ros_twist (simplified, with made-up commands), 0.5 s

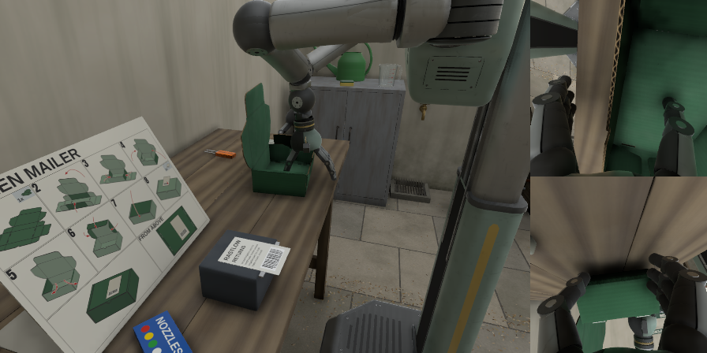R 455 -236 41, -14 63 -76, -99 -14 7, 85, tips 0 -53 145, 23 51 147, 0 50 146, -23 51 147. L 356 -19 27, -13 -1 -99, 98 18 -13, 126, tips 0 76 145, 23 -74 147, 0 -74 147, -23 -74 147. Base. Camera 168 901 460, 31 -85 -43, -94 -34 -1

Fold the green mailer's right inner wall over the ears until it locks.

right_twist: {linear: {x: -0.001, y: 0.026, z: 0.013}, angular: {x: 0.25, y: 0.06, z: 0.17}}
right_gripper: {position: 0.085}
right_thumb: {thumb_x: 0.000, thumb_y: 0.000, thumb_z: 0.000}
right_index: {index_x: 0.000, index_y: 0.000, index_z: 0.000}
right_middle: {middle_x: 0.000, middle_y: 0.000, middle_z: 0.000}
right_ring: {ring_x: 0.000, ring_y: 0.000, ring_z: 0.000}
left_twist: {linear: {x: 0.001, y: 0.000, z: 0.000}, angular: {x: 0.00, y: 0.00, z: 0.00}}
left_gripper: {position: 0.126}
left_thumb: {thumb_x: 0.000, thumb_y: -0.004, thumb_z: 0.001}
left_index: {index_x: 0.000, index_y: 0.000, index_z: 0.000}
left_middle: {middle_x: 0.000, middle_y: 0.000, middle_z: 0.000}
left_ring: {ring_x: 0.000, ring_y: 0.000, ring_z: 0.000}
cmd_vel: {linear: {x: 0.000, y: 0.000}, angular: {z: 0.000}}
